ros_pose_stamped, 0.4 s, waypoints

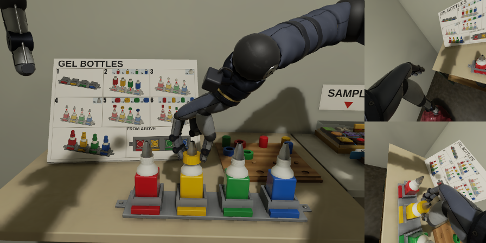R 517 -75 118, 1 0 -100, 100 8 1, 25, tips 6 28 123, 25 67 125, 6 68 125, -10 43 56, -22 42 51. L 523 227 323, 0 0 -100, -100 0 0, 96, tips 15 12 123, 21 -106 124, 4 -106 125, -13 -107 122, -28 -104 102. Base. Camera 201 323 351, 62 -72 -31, -75 -66 2
right_pose: {position: {x: 0.5168, y: -0.0747, z: 0.1178}, orientation: {x: 0.678, y: 0.735, z: 0.002, w: 0.002}}
right_gripper: {position: 0.0246}
right_thumb: {thumb_x: 0.0064, thumb_y: 0.0278, thumb_z: 0.1232}
right_index: {index_x: 0.0248, index_y: 0.0668, index_z: 0.1247}
right_middle: {middle_x: 0.0059, middle_y: 0.0680, middle_z: 0.1250}
right_ring: {ring_x: -0.0100, ring_y: 0.0427, ring_z: 0.0561}
right_little: {little_x: -0.0217, little_y: 0.0416, little_z: 0.0510}
left_pose: {position: {x: 0.5230, y: 0.2269, z: 0.3230}, orientation: {x: 0.707, y: -0.707, z: 0.000, w: 0.000}}
left_gripper: {position: 0.0960}
left_thumb: {thumb_x: 0.0151, thumb_y: 0.0120, thumb_z: 0.1231}
left_index: {index_x: 0.0211, index_y: -0.1057, index_z: 0.1242}
left_middle: {middle_x: 0.0040, middle_y: -0.1062, middle_z: 0.1253}
left_ring: {ring_x: -0.0125, ring_y: -0.1069, ring_z: 0.1215}
left_little: {little_x: -0.0281, little_y: -0.1044, little_z: 0.1022}
base: {forward: 0.0000, left: 0.0000, turn_left: 0.000}

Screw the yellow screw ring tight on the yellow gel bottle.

right_pose: {position: {x: 0.5171, y: -0.0757, z: 0.1187}, orientation: {x: 0.682, y: 0.731, z: 0.000, w: 0.001}}
right_gripper: {position: 0.0283}
right_thumb: {thumb_x: 0.0039, thumb_y: 0.0253, thumb_z: 0.1225}
right_index: {index_x: 0.0251, index_y: 0.0680, index_z: 0.1242}
right_middle: {middle_x: 0.0067, middle_y: 0.0720, middle_z: 0.1250}
right_ring: {ring_x: -0.0101, ring_y: 0.0430, ring_z: 0.0559}
right_little: {little_x: -0.0209, little_y: 0.0408, little_z: 0.0518}
left_pose: {position: {x: 0.5230, y: 0.2266, z: 0.3230}, orientation: {x: 0.707, y: -0.707, z: 0.000, w: 0.000}}
